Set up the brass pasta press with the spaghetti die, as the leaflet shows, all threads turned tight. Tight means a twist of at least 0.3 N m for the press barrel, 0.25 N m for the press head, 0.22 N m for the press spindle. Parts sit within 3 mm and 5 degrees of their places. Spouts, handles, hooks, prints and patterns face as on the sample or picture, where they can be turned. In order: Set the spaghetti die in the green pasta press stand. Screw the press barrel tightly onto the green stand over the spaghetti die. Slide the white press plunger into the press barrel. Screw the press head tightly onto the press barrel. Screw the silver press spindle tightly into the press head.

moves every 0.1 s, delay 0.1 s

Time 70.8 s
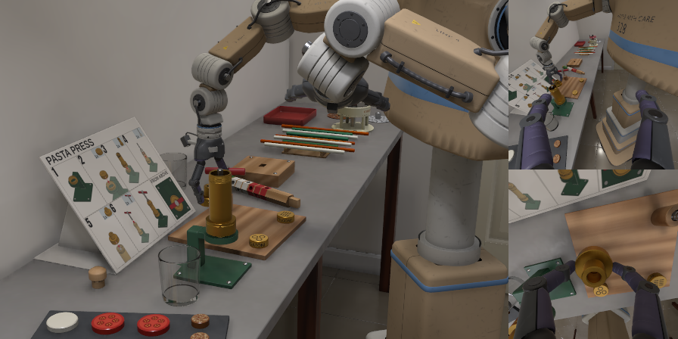C518 R474636631499600500552500585051t500467646i500534646e514531654 L531557505516538591598506481126t500575646i500426647e573540430

R505442490500453499500e501465499
R506447478500451499500e499469489
R509459462500451499500e496474476
R512472451501453499500e494479464
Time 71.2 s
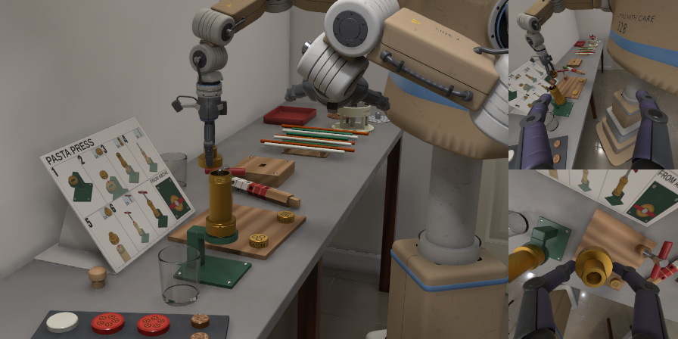C518 R475612624500600500483500598051t500467646i500534646e515516652 L531557505516538591598506481126t500575646i500426647e573540430

R512478445500457500500e495481460
R512482445500462500500
R513484449500470500500
R511487456499479500500
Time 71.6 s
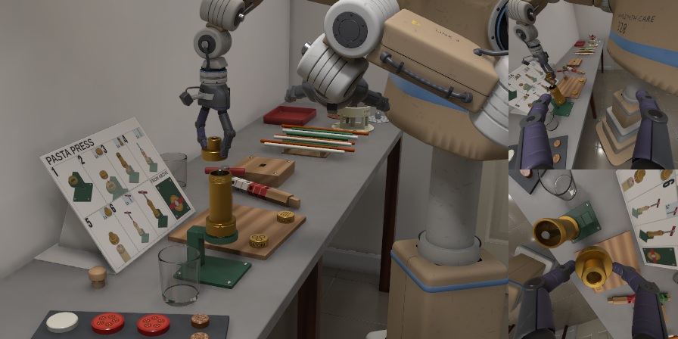C518 R479605603500600500432499573051t500467646i500534646e513510639 L530557504516538591598506481126t500575646i500426647e573540430

R508492466499488499500
R506496476500495499500
R505500486
R504503493
